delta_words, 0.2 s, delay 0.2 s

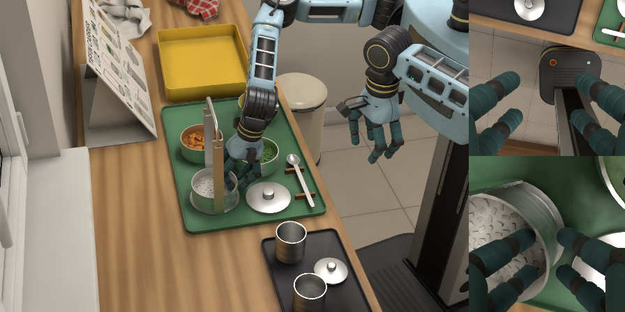R 0 1099 1202, -24 97 -8, 93 26 26, 16, tips 18 -17 131, 19 16 131, -19 16 131, -19 -16 131. L 270 846 1024, 0 100 0, -41 0 91, 43, tips 19 30 131, 19 -30 131, -19 -30 131, -19 30 131. Base. Camera 1151, 0 65 76, 100 0 0

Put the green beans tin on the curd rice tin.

R right 24 up 45 away 28 tipaway 0 close 1t500500500i500501500m500500500r500499500 L right 0 tipaway 0 open 1t500500500i500500500m500500500r500500500 B500500500
